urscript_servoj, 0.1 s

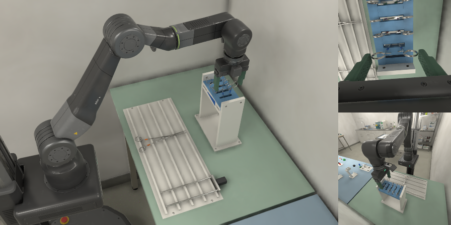R joints -11 47 45 3 87 -83, 702 72 288, 0 6 -100, 100 7 1, 87. Torso joints 518. Base. Camera 242 -815 1142, 18 68 -72, 96 -26 -1
servoj([-0.1934, 0.8184, 0.7815, 0.0546, 1.5271, -1.4525])
rq_move(53)
set_torso([0.518])
set_base([0.000, 0.000, 0.0000])

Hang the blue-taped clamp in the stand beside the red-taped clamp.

servoj([-0.1931, 0.8351, 0.8293, 0.0563, 1.4654, -1.4561])
rq_move(56)
